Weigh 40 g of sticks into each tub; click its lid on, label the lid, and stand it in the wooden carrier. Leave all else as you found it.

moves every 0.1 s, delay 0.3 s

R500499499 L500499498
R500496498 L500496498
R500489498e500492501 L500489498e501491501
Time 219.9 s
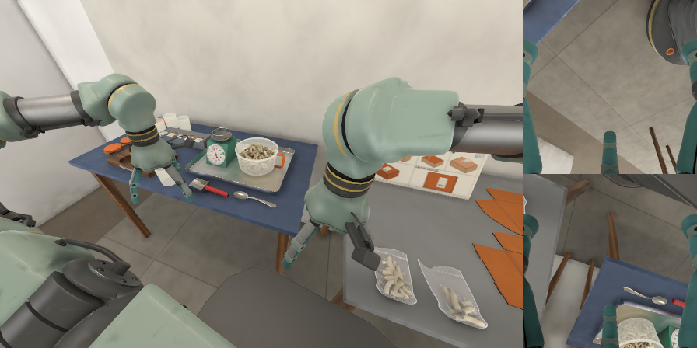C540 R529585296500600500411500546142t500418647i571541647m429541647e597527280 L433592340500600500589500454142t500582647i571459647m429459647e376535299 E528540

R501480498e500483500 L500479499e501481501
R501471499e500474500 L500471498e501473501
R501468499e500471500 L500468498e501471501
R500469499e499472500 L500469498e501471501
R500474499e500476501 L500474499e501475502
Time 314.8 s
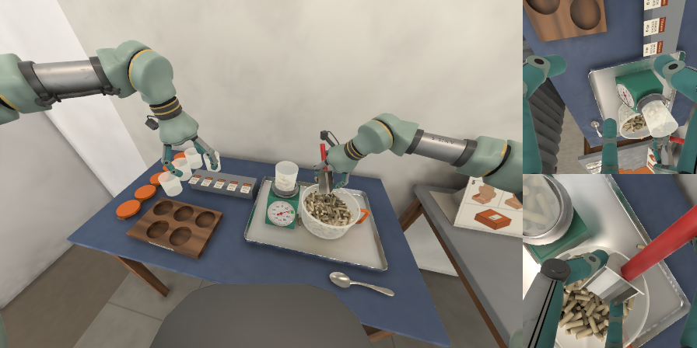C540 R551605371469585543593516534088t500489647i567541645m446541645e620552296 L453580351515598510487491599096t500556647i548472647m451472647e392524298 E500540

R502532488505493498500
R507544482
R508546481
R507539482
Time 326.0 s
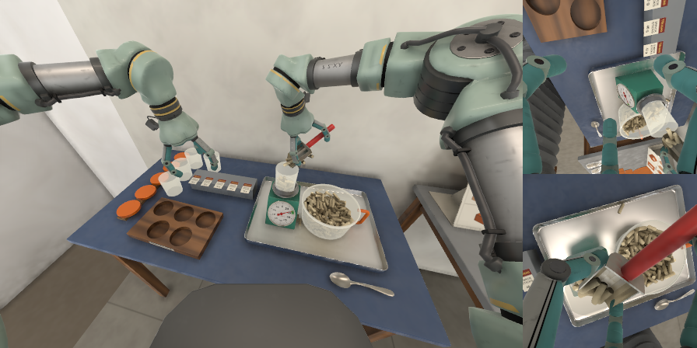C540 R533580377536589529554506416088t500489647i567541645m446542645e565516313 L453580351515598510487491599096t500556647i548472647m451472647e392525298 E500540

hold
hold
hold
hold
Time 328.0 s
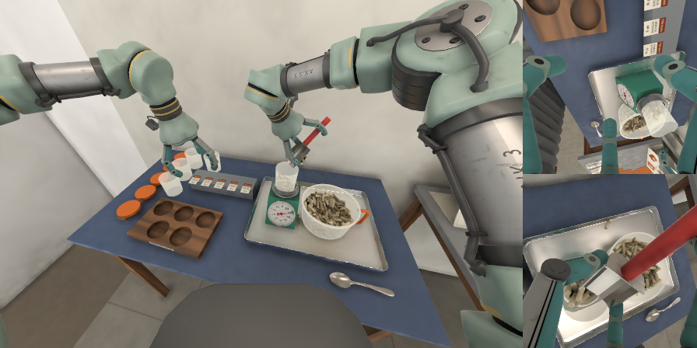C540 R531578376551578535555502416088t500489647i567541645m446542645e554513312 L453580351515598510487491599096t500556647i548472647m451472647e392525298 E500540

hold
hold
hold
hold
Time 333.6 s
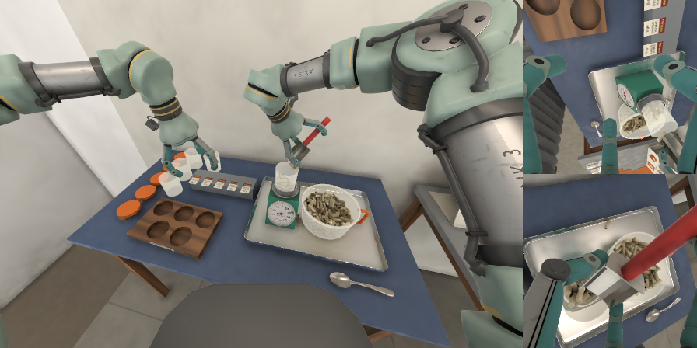C540 R531578376551578535555502416088t500489647i567541645m446542645e554513312 L453580351515598510487491599096t500556647i548472647m451472647e392525298 E500540

hold
hold
hold
hold
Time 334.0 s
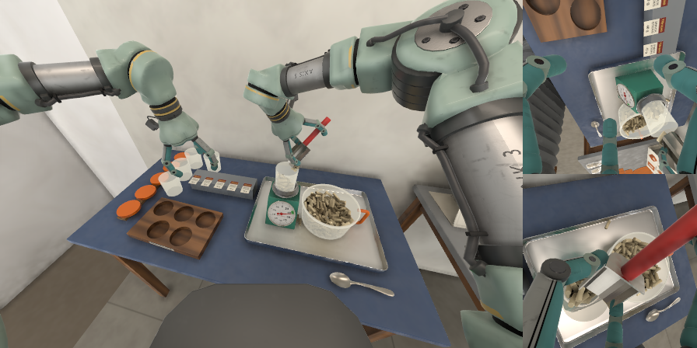C540 R531578376551578535555502416088t500489647i567541645m446542645e554513312 L453580351515598510487491599096t500556647i548472647m451472647e392525298 E500540

hold
hold
hold
hold
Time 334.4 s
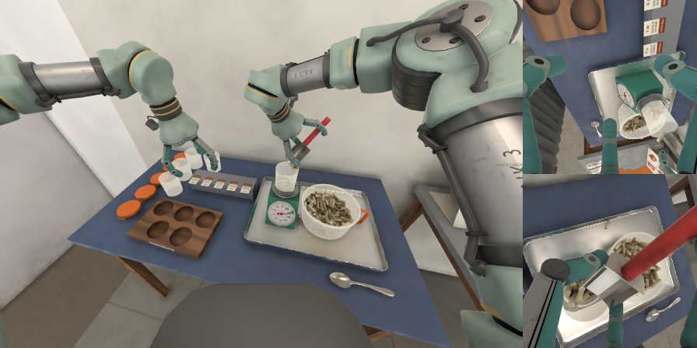C540 R531578376551578535555502416088t500489647i567541645m446542645e554513312 L453580351515598510487491599096t500556647i548472647m451472647e392525298 E500540

hold
hold
hold
hold
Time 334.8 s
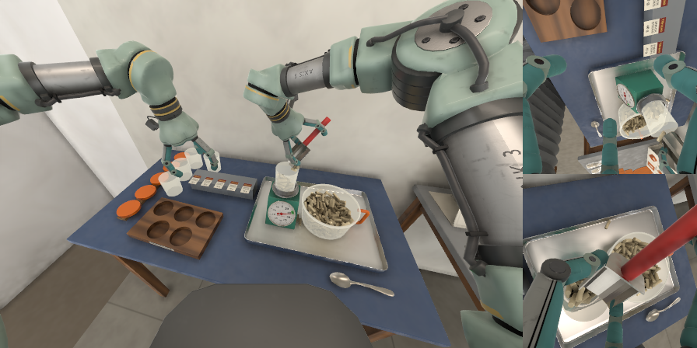C540 R531578376551578535555502416088t500489647i567541645m446542645e554513312 L453580351515598510487491599096t500556647i548472647m451472647e392525298 E500540

hold
hold
hold
hold
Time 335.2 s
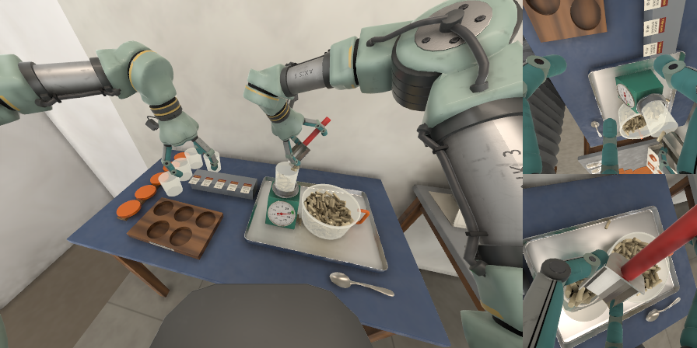C540 R531578376551578535555502416088t500489647i567541645m446542645e554513312 L453580351515598510487491599096t500556647i548472647m451472647e392525298 E500540

hold
hold
hold
hold
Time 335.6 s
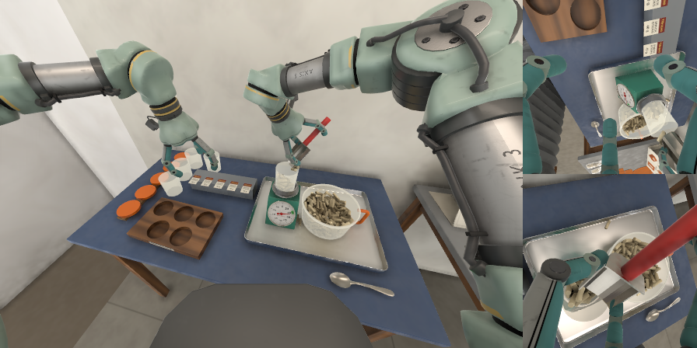C540 R531578376551578535555502416088t500489647i567541645m446542645e554513312 L453580351515598510487491599096t500556647i548472647m451472647e392525298 E500540

hold
hold
hold
hold
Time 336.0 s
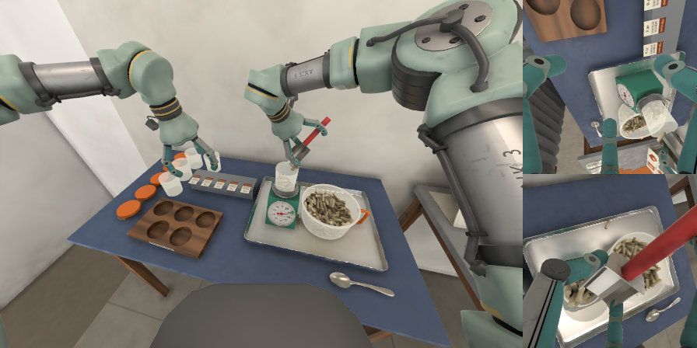C540 R531578376551578535555502416088t500489647i567541645m446542645e554513312 L453580351515598510487491599096t500556647i548472647m451472647e392525298 E500540

hold
hold
hold
hold
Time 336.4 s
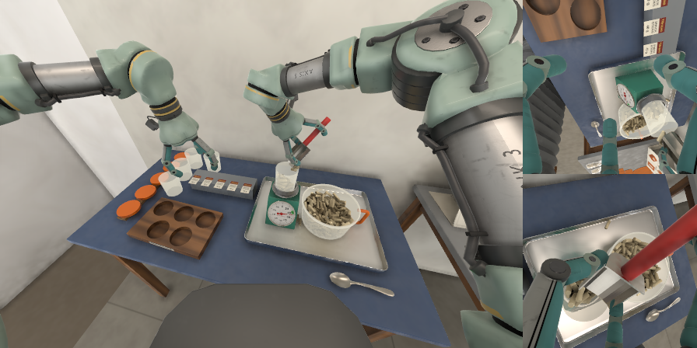C540 R531578376551578535555502416088t500489647i567541645m446542645e554513312 L453580351515598510487491599096t500556647i548472647m451472647e392525298 E500540

hold
hold
hold
hold
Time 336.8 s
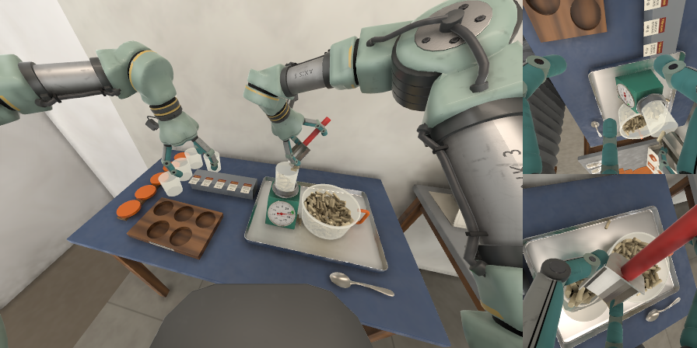C540 R531578376551578535555502416088t500489647i567541645m446542645e554513312 L453580351515598510487491599096t500556647i548472647m451472647e392525298 E500540

hold
hold
hold
hold
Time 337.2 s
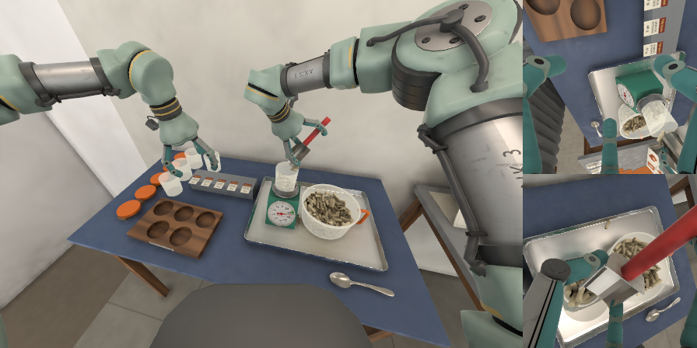C540 R531578376551578535555502416088t500489647i567541645m446542645e554513312 L453580351515598510487491599096t500556647i548472647m451472647e392525298 E500540

hold
hold
hold
hold
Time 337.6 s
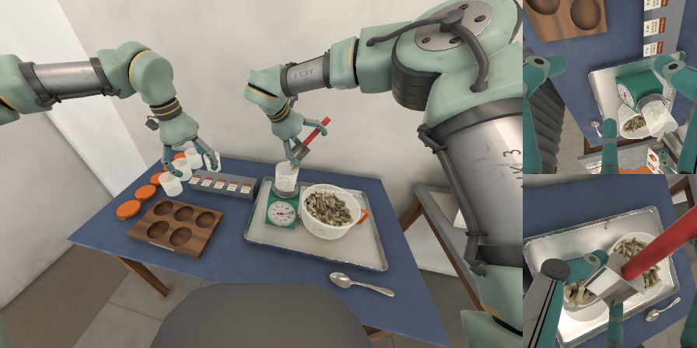C540 R531578376551578535555502416088t500489647i567541645m446542645e554513312 L453580351515598510487491599096t500556647i548472647m451472647e392525298 E500540

hold
hold
hold
hold
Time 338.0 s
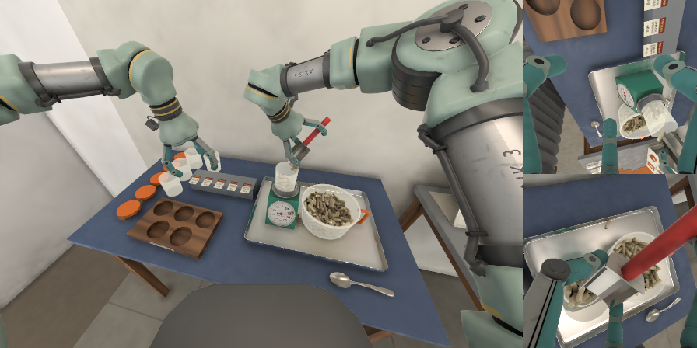C540 R531578376551578535555502416088t500489647i567541645m446542645e554513312 L453580351515598510487491599096t500556647i548472647m451472647e392525298 E500540

hold
hold
hold
hold
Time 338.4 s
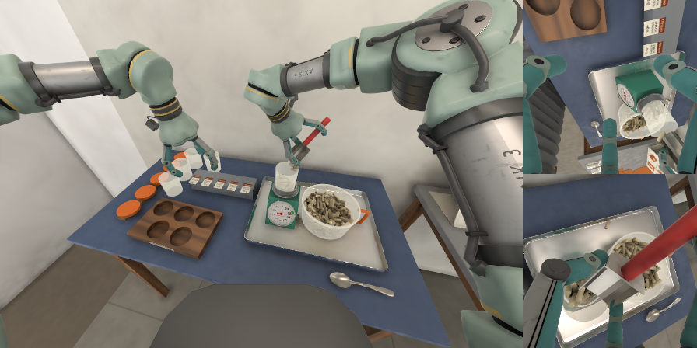C540 R531578376551578535555502416088t500489647i567541645m446542645e554513312 L453580351515598510487491599096t500556647i548472647m451472647e392525298 E500540

hold
hold
hold
hold
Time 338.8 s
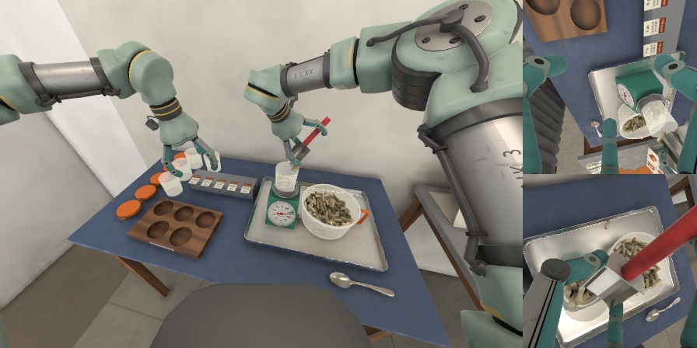C540 R531578376551578535555502416088t500489647i567541645m446542645e554513312 L453580351515598510487491599096t500556647i548472647m451472647e392525298 E500540

hold
hold
hold
hold
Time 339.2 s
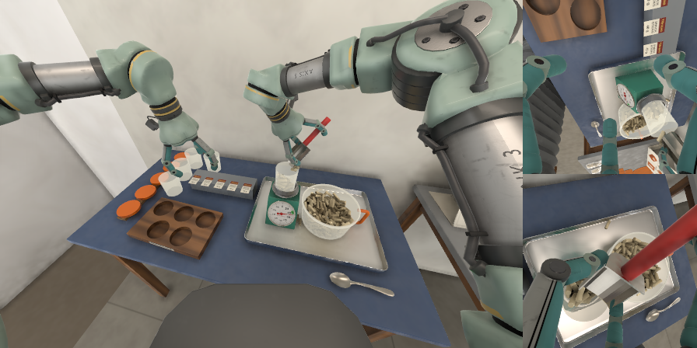C540 R531578376551578535555502416088t500489647i567541645m446542645e554513312 L453580351515598510487491599096t500556647i548472647m451472647e392525298 E500540

hold
hold
hold
hold
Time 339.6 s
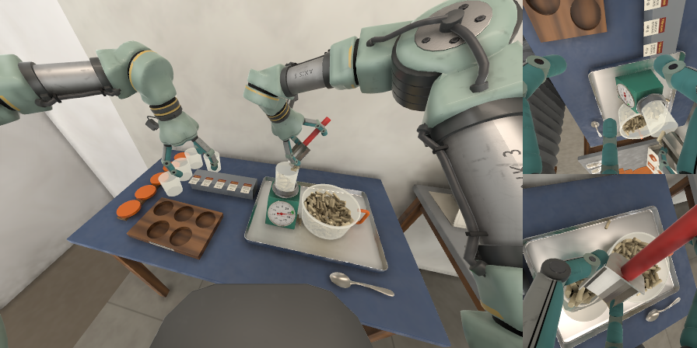C540 R531578376551578535555502416088t500489647i567541645m446542645e554513312 L453580351515598510487491599096t500556647i548472647m451472647e392525298 E500540

hold
hold
hold
hold
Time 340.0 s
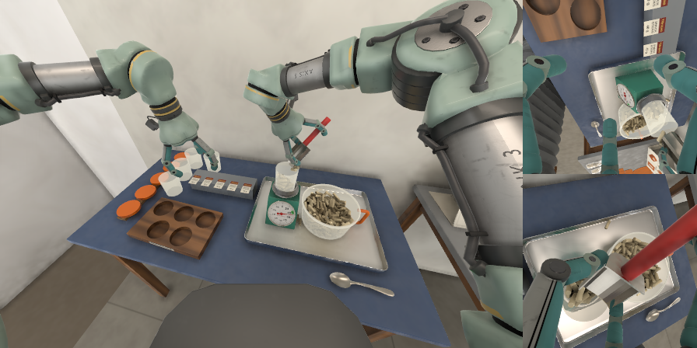C540 R531578376551578535555502416088t500489647i567541645m446542645e554513312 L453580351515598510487491599096t500556647i548472647m451472647e392525298 E500540

hold
hold
hold
hold
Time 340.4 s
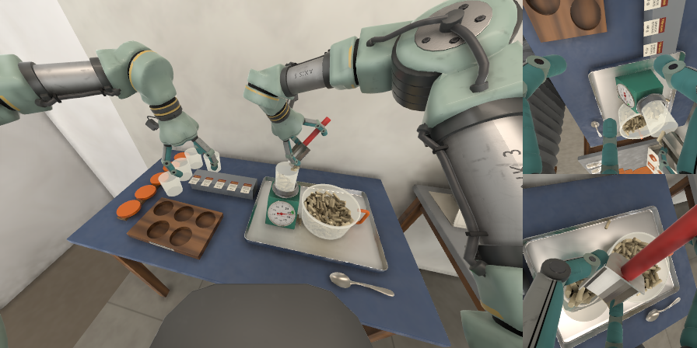C540 R531578376551578535555502416088t500489647i567541645m446542645e554513312 L453580351515598510487491599096t500556647i548472647m451472647e392525298 E500540

hold
hold
hold
hold
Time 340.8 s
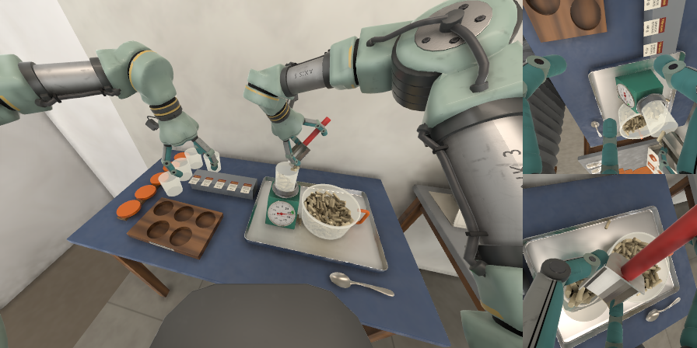C540 R531578376551578535555502416088t500489647i567541645m446542645e554513312 L453580351515598510487491599096t500556647i548472647m451472647e392525298 E500540

hold
hold
hold
hold
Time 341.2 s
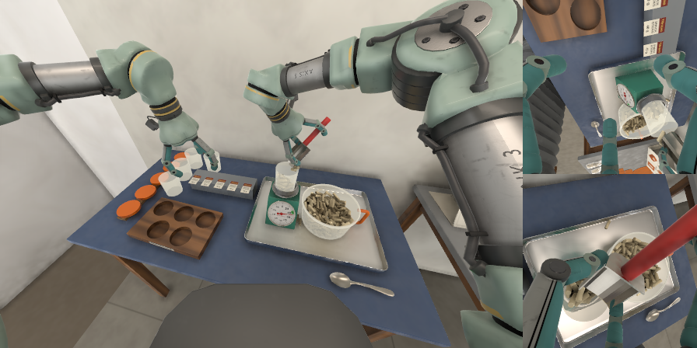C540 R531578376551578535555502416088t500489647i567541645m446542645e554513312 L453580351515598510487491599096t500556647i548472647m451472647e392525298 E500540

hold
hold
hold
hold
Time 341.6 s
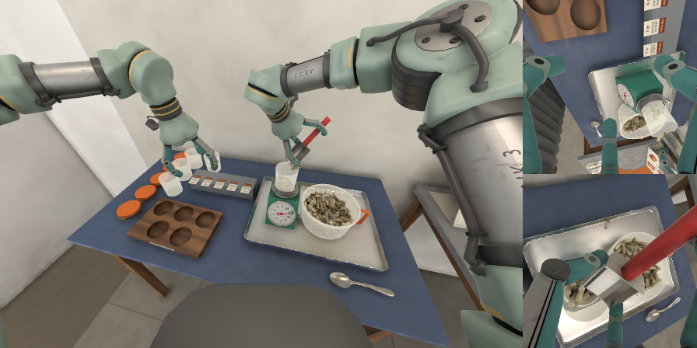C540 R531578376551578535555502416088t500489647i567541645m446542645e554513312 L453580351515598510487491599096t500556647i548472647m451472647e392525298 E500540

hold
hold
hold
hold
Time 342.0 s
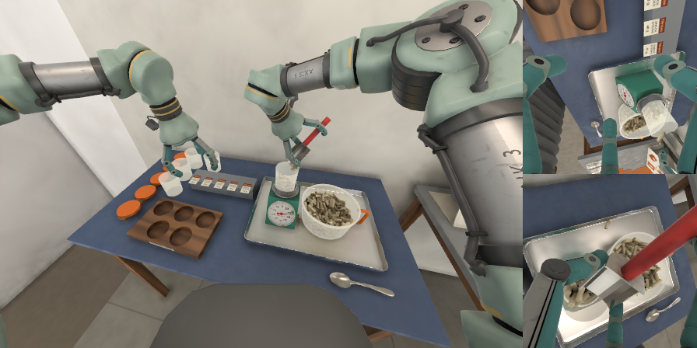C540 R531578376551578535555502416088t500489647i567541645m446542645e554513312 L453580351515598510487491599096t500556647i548472647m451472647e392525298 E500540

hold
hold
hold
hold
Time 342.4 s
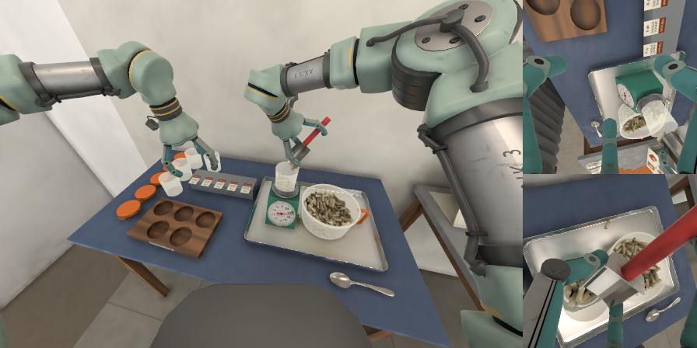C540 R531578376551578535555502416088t500489647i567541645m446542645e554513312 L453580351515598510487491599096t500556647i548472647m451472647e392525298 E500540

hold
hold
hold
hold
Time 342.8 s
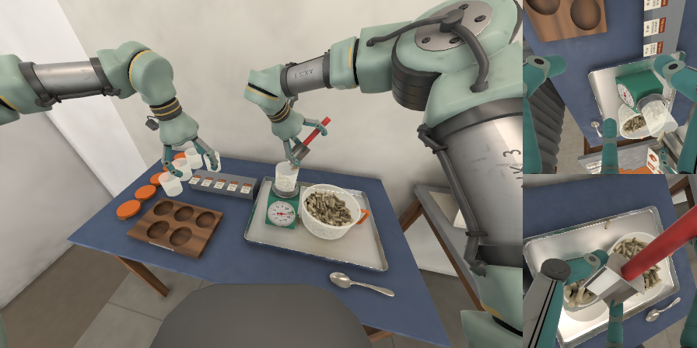C540 R531578376551578535555502416088t500489647i567541645m446542645e554513312 L453580351515598510487491599096t500556647i548472647m451472647e392525298 E500540

hold
hold
hold
hold
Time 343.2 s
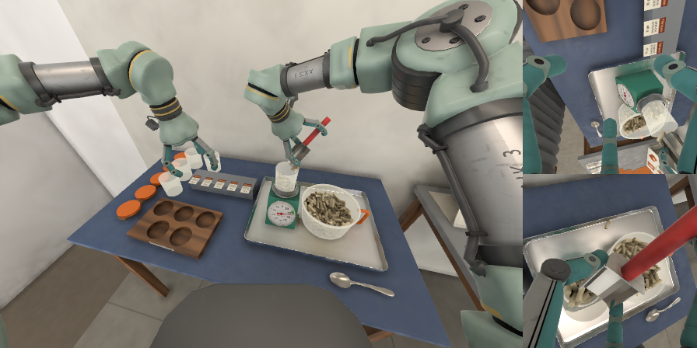C540 R531578376551578535555502416088t500489647i567541645m446542645e554513312 L453580351515598510487491599096t500556647i548472647m451472647e392525298 E500540

hold
hold
hold
hold
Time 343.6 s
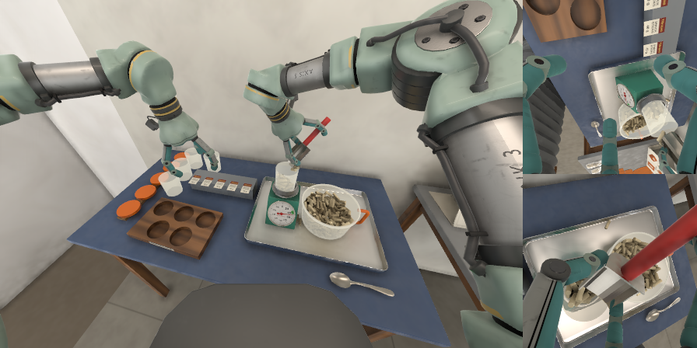C540 R531578376551578535555502416088t500489647i567541645m446542645e554513312 L453580351515598510487491599096t500556647i548472647m451472647e392525298 E500540

hold
hold
hold
hold
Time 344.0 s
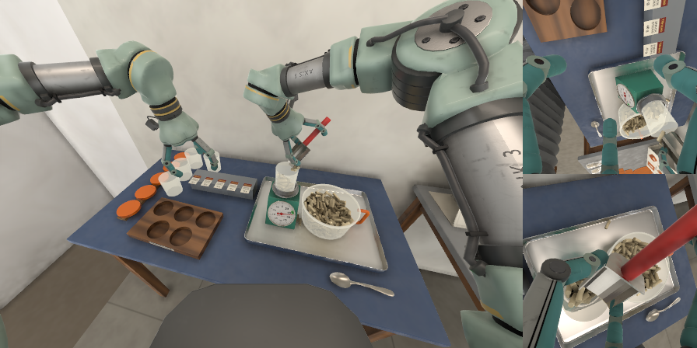C540 R531578376551578535555502416088t500489647i567541645m446542645e554513312 L453580351515598510487491599096t500556647i548472647m451472647e392525298 E500540

hold
hold
hold
hold
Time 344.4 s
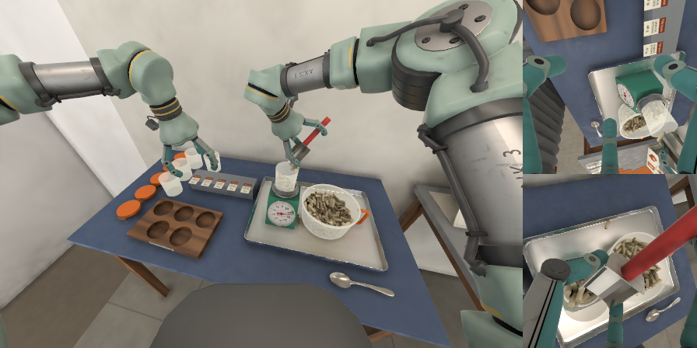C540 R531578376551578535555502416088t500489647i567541645m446542645e554513312 L453580351515598510487491599096t500556647i548472647m451472647e392525298 E500540

hold
hold
hold
hold
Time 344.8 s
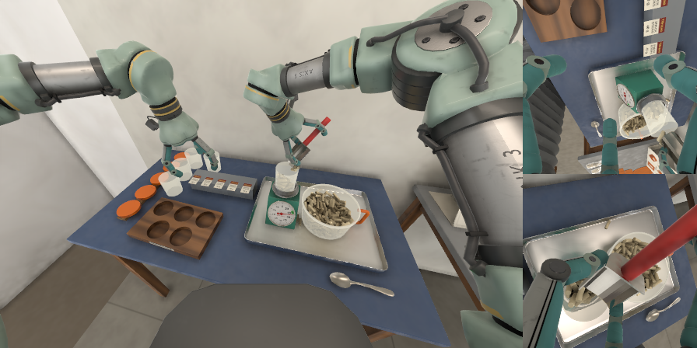C540 R531578376551578535555502416088t500489647i567541645m446542645e554513312 L453580351515598510487491599096t500556647i548472647m451472647e392525298 E500540

hold
hold
hold
hold
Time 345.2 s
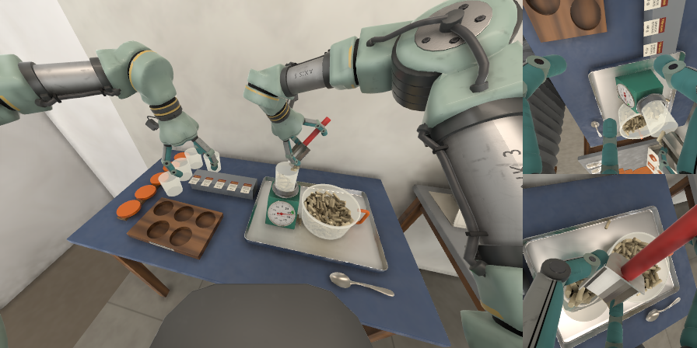C540 R531578376551578535555502416088t500489647i567541645m446542645e554513312 L453580351515598510487491599096t500556647i548472647m451472647e392525298 E500540

hold
hold
hold
hold
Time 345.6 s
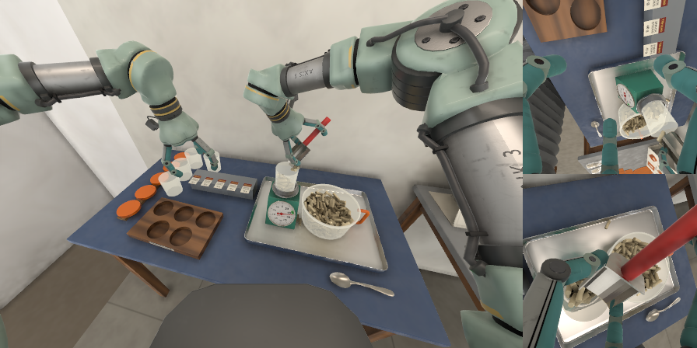C540 R531578376551578535555502416088t500489647i567541645m446542645e554513312 L453580351515598510487491599096t500556647i548472647m451472647e392525298 E500540

hold
hold
hold
hold
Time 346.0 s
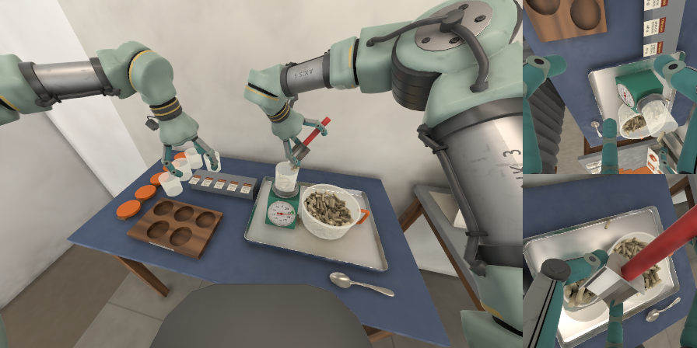C540 R531578376551578535555502416088t500489647i567541645m446542645e554513312 L453580351515598510487491599096t500556647i548472647m451472647e392525298 E500540

hold
hold
hold
hold
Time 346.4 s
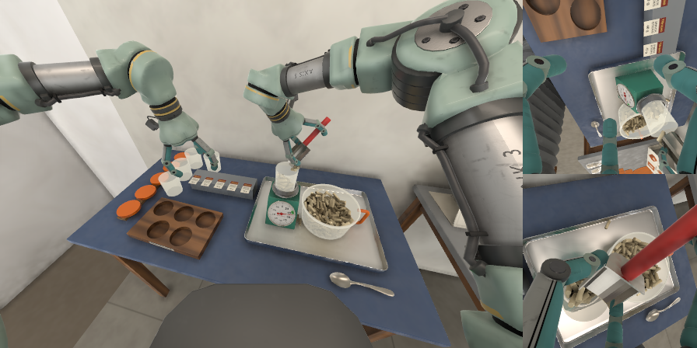C540 R531578376551578535555502416088t500489647i567541645m446542645e554513312 L453580351515598510487491599096t500556647i548472647m451472647e392525298 E500540

hold
hold
hold
hold
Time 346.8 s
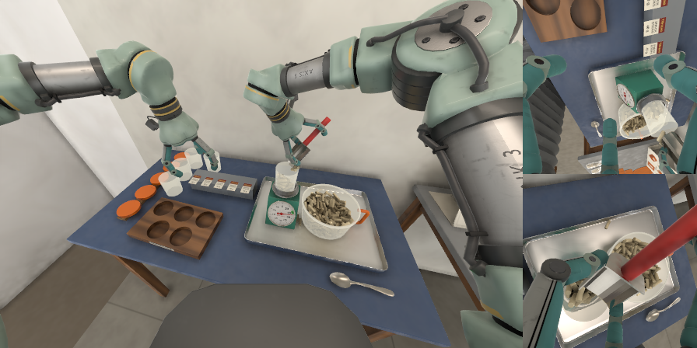C540 R531578376551578535555502416088t500489647i567541645m446542645e554513312 L453580351515598510487491599096t500556647i548472647m451472647e392525298 E500540

hold
hold
hold
hold
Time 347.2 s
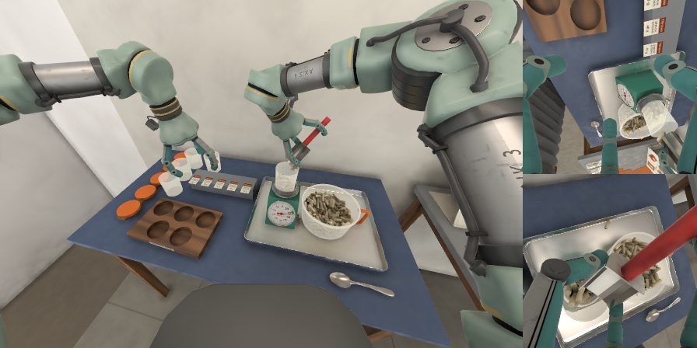C540 R531578376551578535555502416088t500489647i567541645m446542645e554513312 L453580351515598510487491599096t500556647i548472647m451472647e392525298 E500540

hold
hold
hold
hold
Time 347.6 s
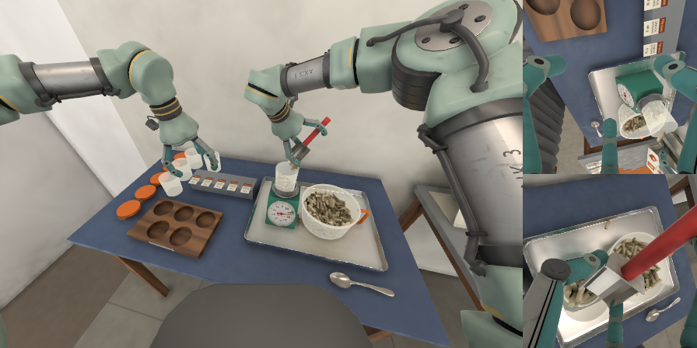C540 R531578376551578535555502416088t500489647i567541645m446542645e554513312 L453580351515598510487491599096t500556647i548472647m451472647e392525298 E500540

hold
hold
hold
hold
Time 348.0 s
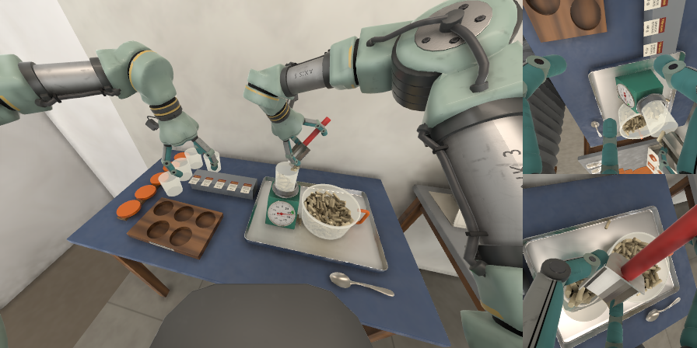C540 R531578376551578535555502416088t500489647i567541645m446542645e554513312 L453580351515598510487491599096t500556647i548472647m451472647e392525298 E500540

hold
hold
hold
hold
